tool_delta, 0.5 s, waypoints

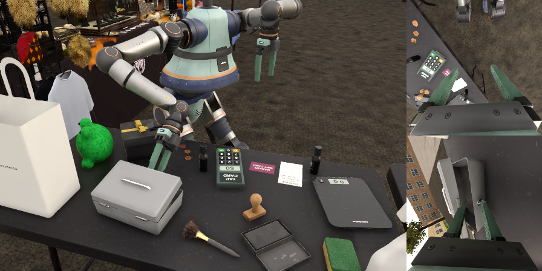R -150 581 780, -32 59 -74, 43 79 44, 35. L 231 386 1133, 0 100 0, 69 0 72, 80. Camera 645, 0 50 87, 100 0 0

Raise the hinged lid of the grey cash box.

R505499502489502523512 L500500500
